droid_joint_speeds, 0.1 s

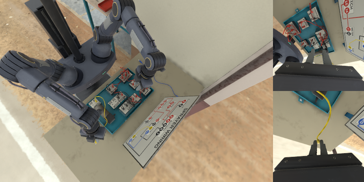R joints -12 28 -10 88 -38 59 -105, 543 -286 178, 20 -28 -94, 83 56 1, 10. L joints -21 37 -2 61 -2 92 -99, 512 64 276, -15 -23 -96, 87 -49 -2, 26. Torso joints 470. Base. Camera 689 -186 946, -22 31 -93, 73 68 5

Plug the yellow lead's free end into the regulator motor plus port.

[-0.01, -0.09, 0.15, -0.17, 0.36, 0.43, -0.13, 1.00, -0.18, -0.41, -0.22, 0.49, -0.22, -0.21, 0.66, 0.76, -0.001, 0.000, 0.000, 0.00]
